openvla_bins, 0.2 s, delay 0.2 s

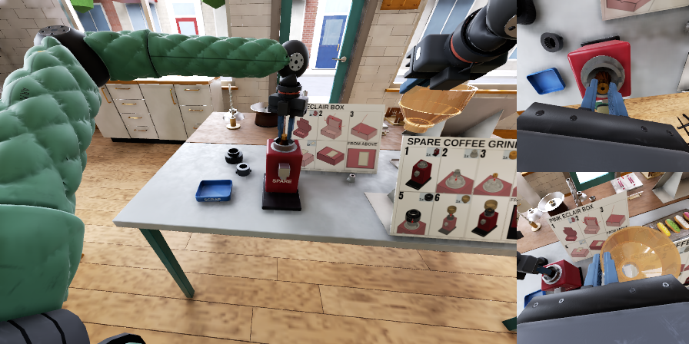R 334 -188 380, 15 1 99, 98 11 -15, 7. L 89 -126 577, 0 80 60, 90 26 -36, 20. Camera 478, 0 -80 -60

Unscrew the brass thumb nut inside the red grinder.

128 128 128 128 128 128 0 128 128 128 128 101 108 0
